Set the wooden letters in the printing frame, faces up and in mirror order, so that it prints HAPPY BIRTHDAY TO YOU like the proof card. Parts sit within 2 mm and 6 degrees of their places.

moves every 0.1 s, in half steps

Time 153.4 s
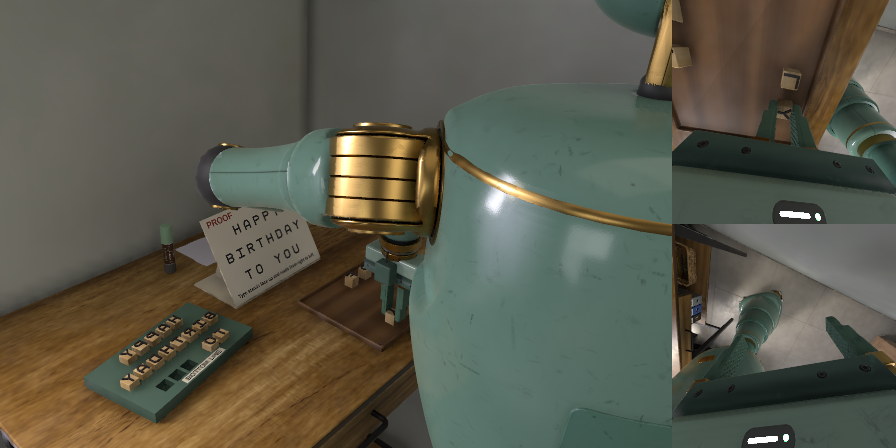C527 R654585436500600499600500492110e682496378 L530657465500600500574500433019e464581442

L498478498
L498456498
L493450496500492500500
L484456491500480500500
L465462483500458500500
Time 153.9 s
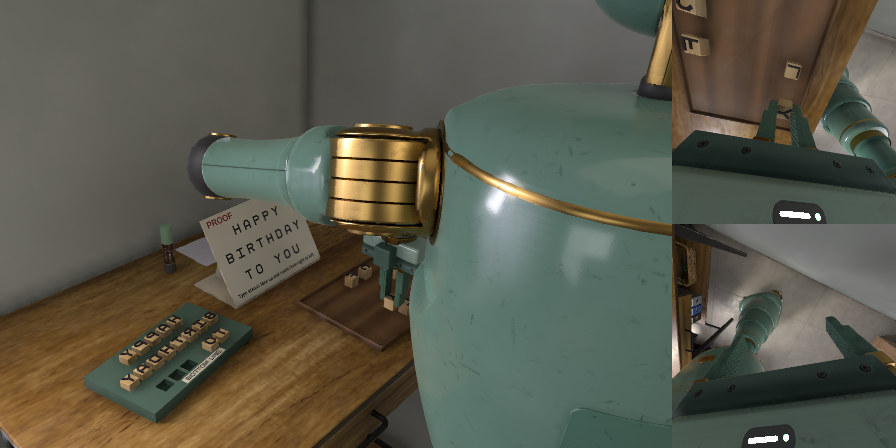C527 R654585436500600499600500492110e682496378 L528647464500600501579500438019e461577441

L446468475498438500500
L435476471498426500500
L431486470500420500500
L429494467500418500500
L431498468498418500500
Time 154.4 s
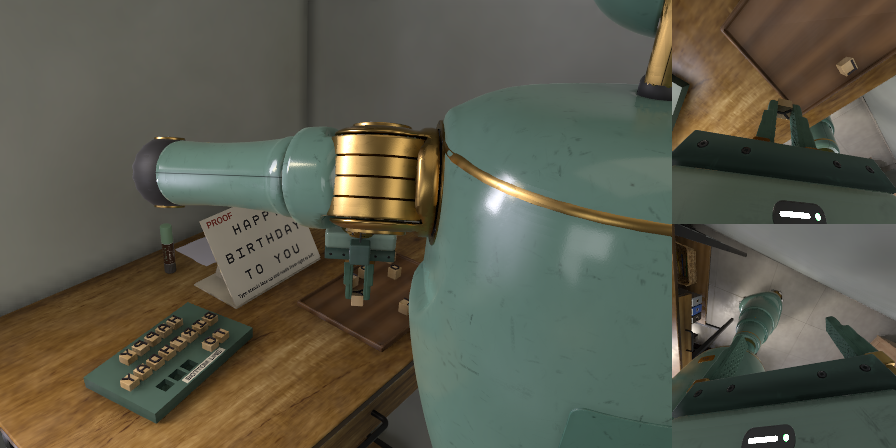C527 R654585436500600499600500492110e682496378 L511642457501600501600499502019e447574425

L431500468498418500500
L431500468500418502500
L431500468500418500500
L431500468500418500500
L431500468500418500500
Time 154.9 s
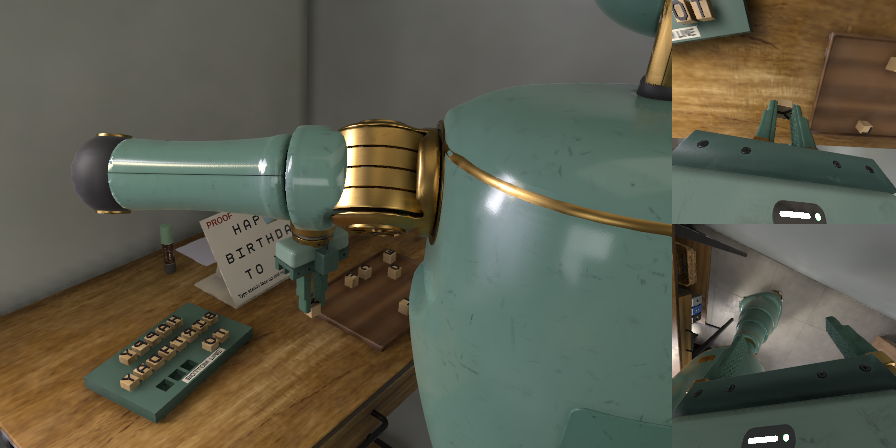C527 R654585436500600499600500492110e682496378 L492642448500600500570500571019e437566405

L431500468498418500500
L431500468498418500500
L431500470500418500500
L431500468500418500500e496460438
L431500468500418500500
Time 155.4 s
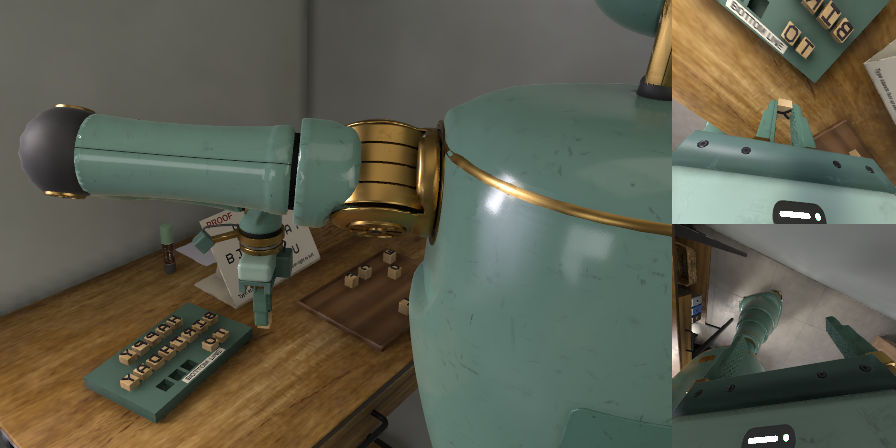C527 R654585436500600499600500492110e682496378 L473642440500600500500500600019e434553388

L431504468500418500500
L429506467498418500500
L431508470498418500500
L433512470500420500500
L440514472500430500500e505494464
